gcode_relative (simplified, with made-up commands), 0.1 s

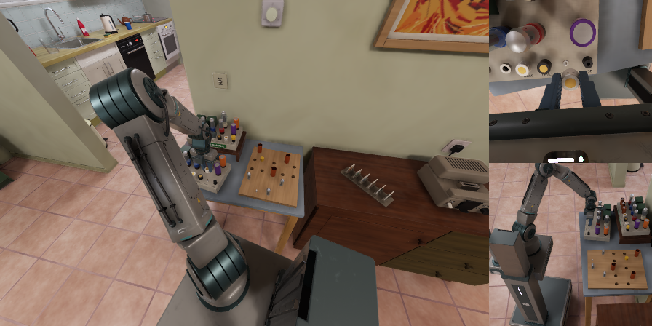R 338 -360 139, 0 0 -100, -100 -5 0, 24. Base. Head -67 47. Camera -45 77 772, 27 -63 -73, -92 -40 0

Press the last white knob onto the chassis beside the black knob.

G91 G1 X2.1 Y1.2 Z-13.8 A0.0 B0.0 C0.0 S0.1
